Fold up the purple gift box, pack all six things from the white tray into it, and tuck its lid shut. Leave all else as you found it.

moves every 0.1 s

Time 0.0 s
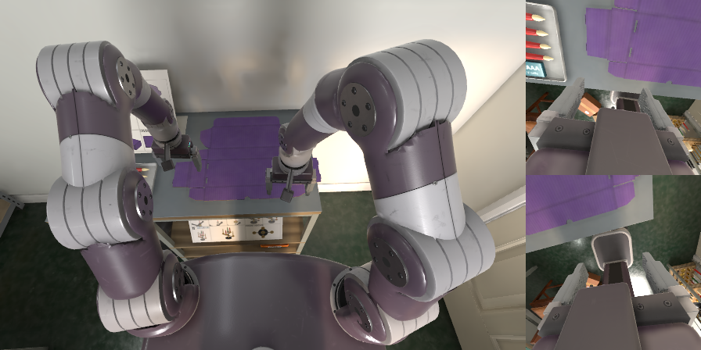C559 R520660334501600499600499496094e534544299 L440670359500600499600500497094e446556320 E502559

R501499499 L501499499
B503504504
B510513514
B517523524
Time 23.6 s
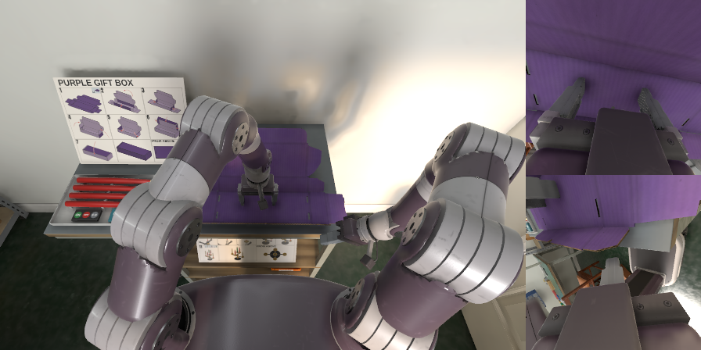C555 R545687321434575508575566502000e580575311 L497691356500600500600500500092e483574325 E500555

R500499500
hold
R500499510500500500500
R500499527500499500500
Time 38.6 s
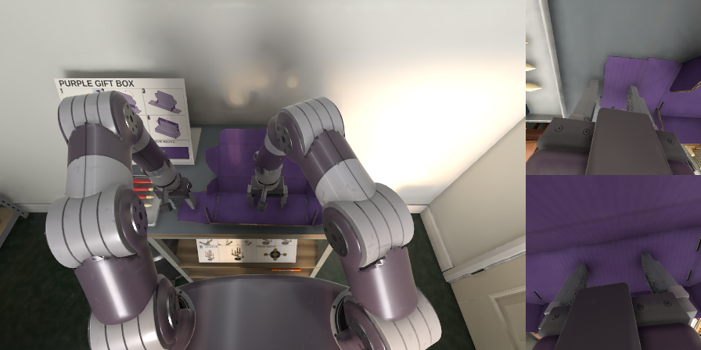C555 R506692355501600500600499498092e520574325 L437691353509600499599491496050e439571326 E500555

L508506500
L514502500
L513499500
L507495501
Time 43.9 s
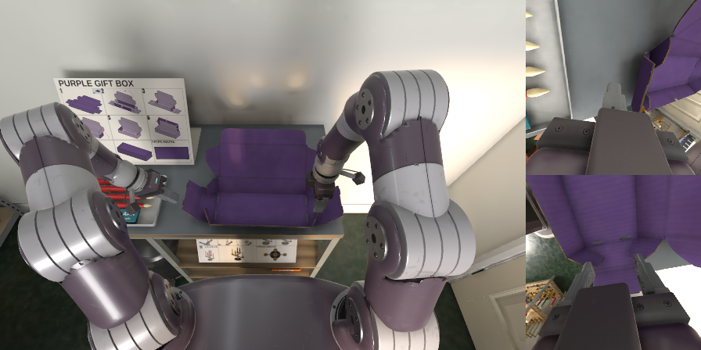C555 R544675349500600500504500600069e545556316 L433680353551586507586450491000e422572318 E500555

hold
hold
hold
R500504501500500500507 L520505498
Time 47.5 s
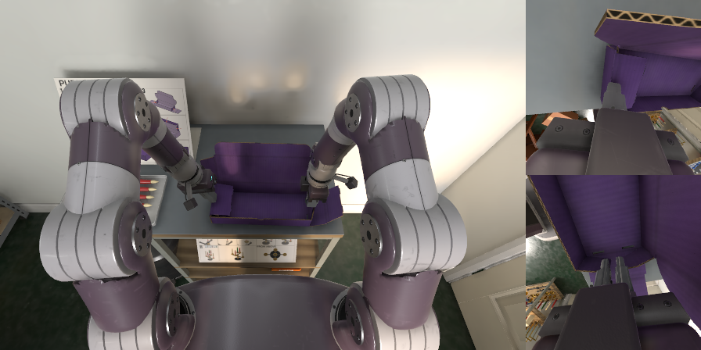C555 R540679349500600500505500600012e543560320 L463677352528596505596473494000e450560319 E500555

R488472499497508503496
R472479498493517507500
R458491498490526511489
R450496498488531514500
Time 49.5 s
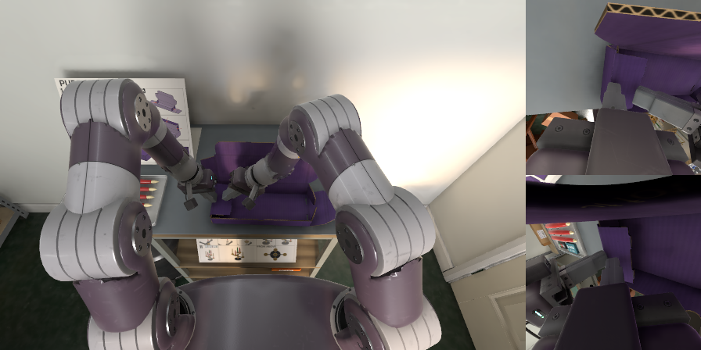C555 R473676352433574503574568497000e524570322 L464677352528596505596472494000e450560319 E500555

R501528500500500502500e496524513
R498528500500500503500e495525513 L503506500500500498500
R496522500e495521510 L502505500500501487500e498506504
R496515500500500501500 L501504500500501476500
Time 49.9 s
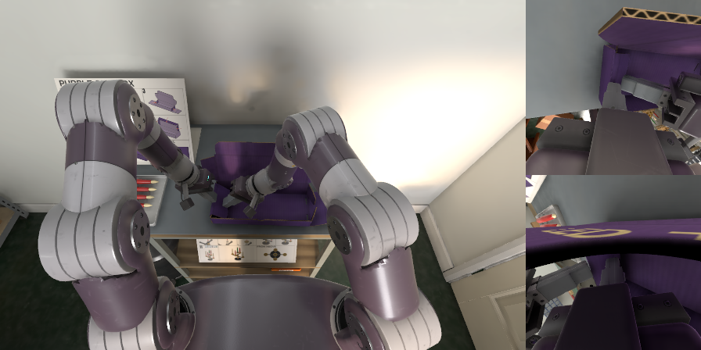C555 R472686352430571502571570497000e522580326 L464677352539592504592461494000e447561319 E500555

R495511500 L499503501500501470500
R493511499500500501500 L498502501500502472500
R489507499 L498502501501501482500
R486502499
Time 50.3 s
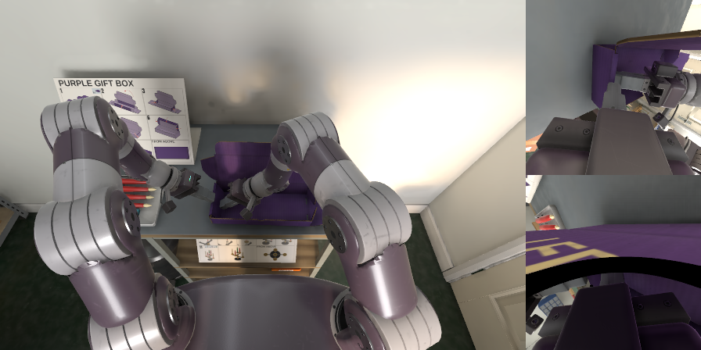C555 R469689352429570502570571497000e521584327 L463677352568574502574433493000e434572322 E500555

R485498499
R484496499 L502503500501500503500
R486496499 L504504500501499513500
L505505499501498525500
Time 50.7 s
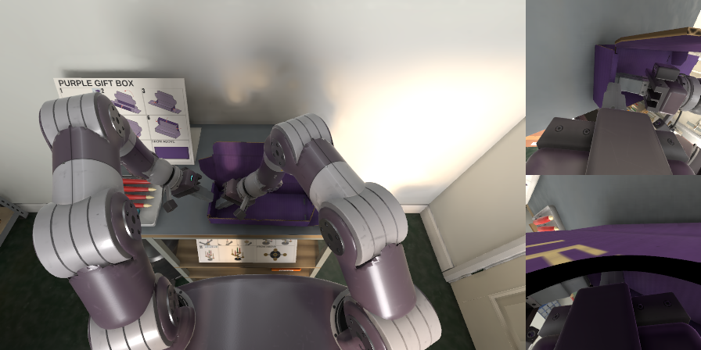C555 R466689352431572503572569497000e518584325 L462677352556583503583444493000e436569321 E500555

R493495498 L507506499501497531500
L507507499501497531500
R494496499 L506507500502497525500
R495497499 L505507500502498519500
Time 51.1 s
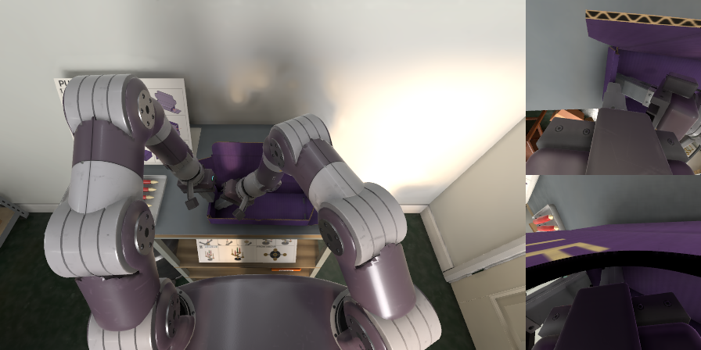C555 R465689352431572503572570497000e517584326 L461677352516599505599484495000e451559319 E500555

R496497500 L505507500501498517500
R497498500 L506508500501498516500
R497499500 L507508499500498515500
R498500500 L507508499500498514500
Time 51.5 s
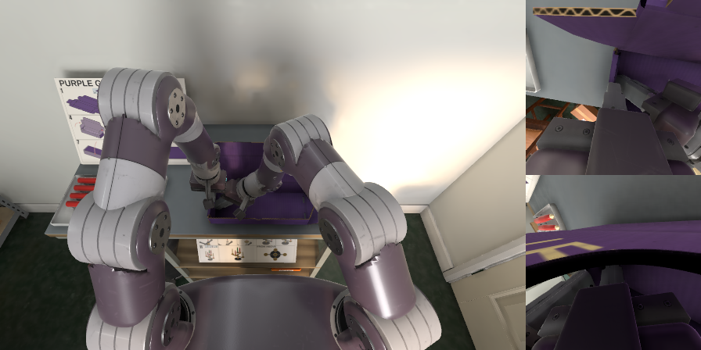C555 R465689352430571502571570497000e518584326 L462677352489599505599511496000e462558320 E500555

L506508500501499512500
hold
R497499500 L503506500501499501500
hold
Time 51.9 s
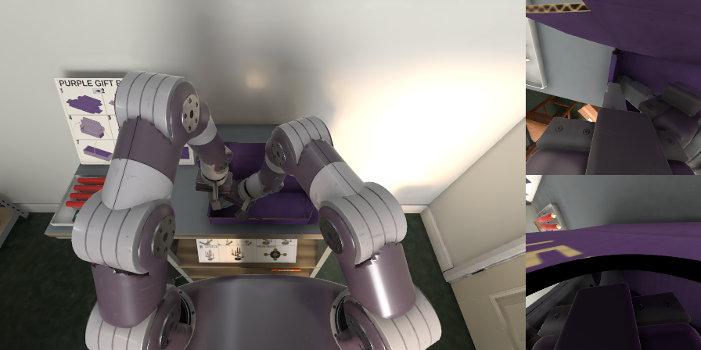C555 R465689352428569502569572498000e518586327 L462678352481598505598519497000e467559320 E500555

hold
L501508499501498500500
L500510499501497500500
L500511499
hold
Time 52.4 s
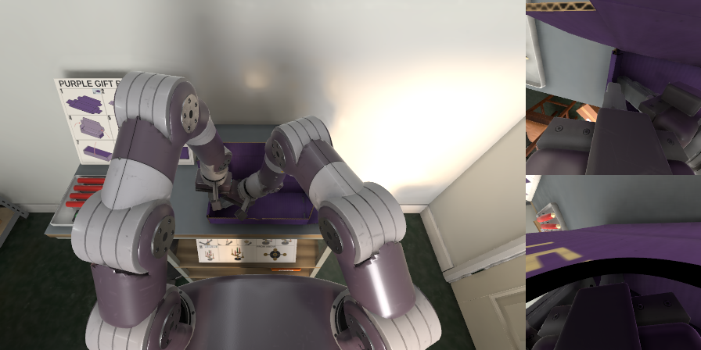C555 R465689352428569502569572498000e518586327 L462678352482598506598518498000e466559320 E500555

hold
R500498501 L500507499
R502498502 L500504499
R504498502 L500501499
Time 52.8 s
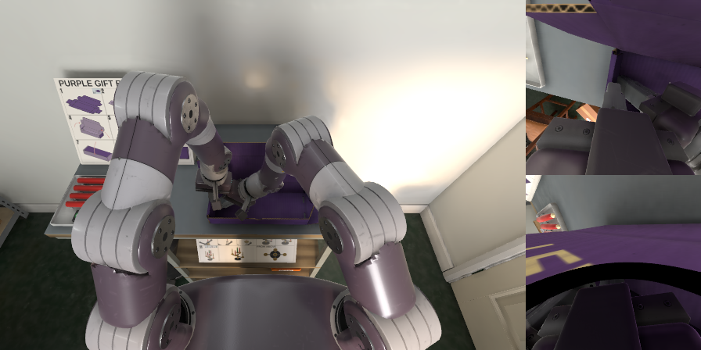C555 R465689352428569502569572498000e518586327 L462678352482598505598518499000e467559320 E500555

R505498500 L500500499
R504499498 L500503499
L500506499
L500508499
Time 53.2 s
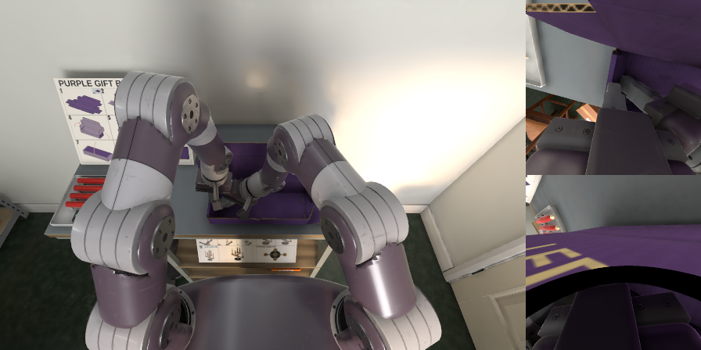C555 R467689352429570502570571497000e519585327 L462678352481598506598519499000e467559320 E500555

L500510499
R500499500 L499510499
hold
hold
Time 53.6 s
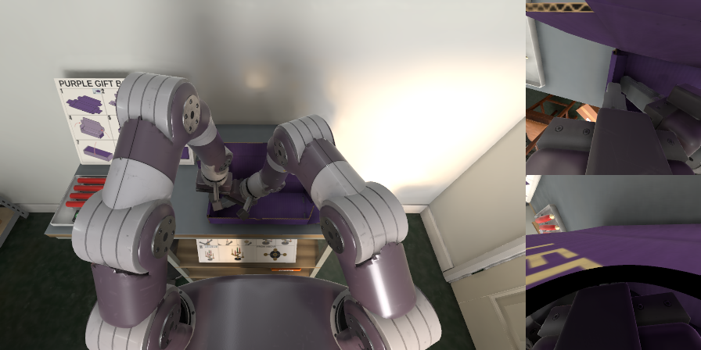C555 R467689353429570502570571498000e519585327 L462678352481598505598519499000e467560320 E500555

hold
hold
hold
hold
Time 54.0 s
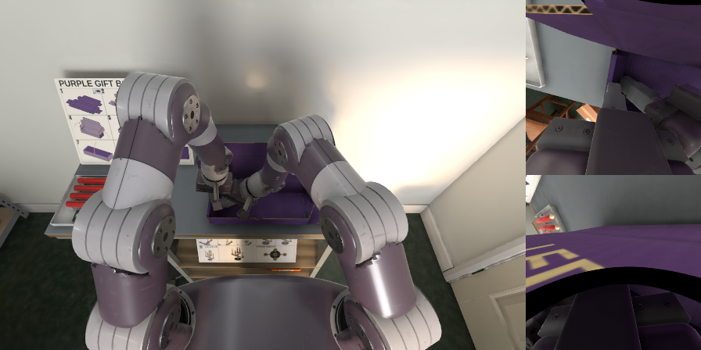C555 R467689353429570502570571498000e519585327 L462678352481598505598519499000e467560320 E500555

hold
hold
hold
hold
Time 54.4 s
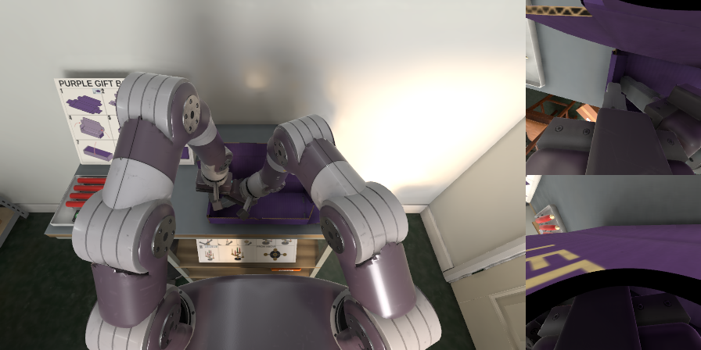C555 R467689353429570502570571498000e519585327 L462678352481598505598519499000e467560320 E500555

hold
hold
hold
hold
